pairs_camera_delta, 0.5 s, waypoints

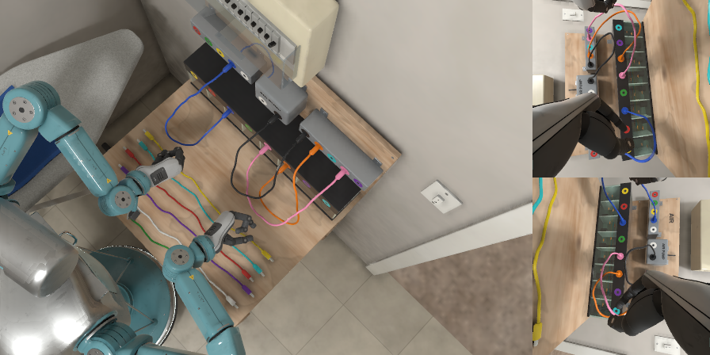R -41 137 1322, 74 23 63, 22 -97 9, 7, tips 16 31 125, 16 63 125, 6 43 74. L -252 -67 1371, -4 -57 82, -97 22 11, 7, tips 15 -31 124, 15 -62 125, 7 -44 74. Base. Camera 1486, 0 -24 -97

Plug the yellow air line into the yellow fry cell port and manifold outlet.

R: position x=+16 y=+52 z=+121 rotation rx=-7.4 ry=+8.2 rz=+30.2 grip=-1 thumb thumb_x=+0 thumb_y=+0 thumb_z=-1 index index_x=+0 index_y=+0 index_z=-1 middle middle_x=+0 middle_y=+0 middle_z=+0 | L: position x=-75 y=-41 z=+142 rotation rx=+0.2 ry=-15.5 rz=-31.0 thumb thumb_x=+0 thumb_y=+1 thumb_z=+0 index index_x=-1 index_y=+0 index_z=+0 middle middle_x=+0 middle_y=+0 middle_z=+0 | base forward=+0 left=+0 turn_left=+0.0
